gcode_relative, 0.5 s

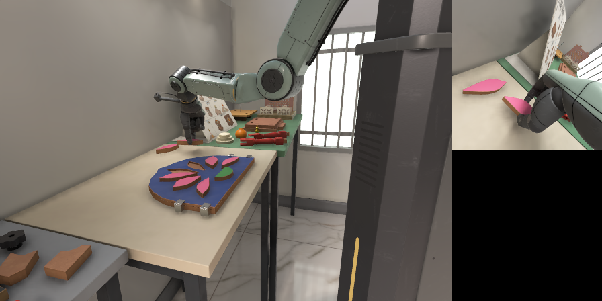R 586 332 56, 0 0 -100, 94 -35 0, 18, tips 20 30 148, 20 81 150, 8 53 76, -13 51 68. Base. Camera -436 410 302, 94 -20 -28, -22 -98 -4

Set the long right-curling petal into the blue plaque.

G91 G1 X-14.9 Y1.5 Z8.5 A-0.1 B0.0 C9.9 S2.9
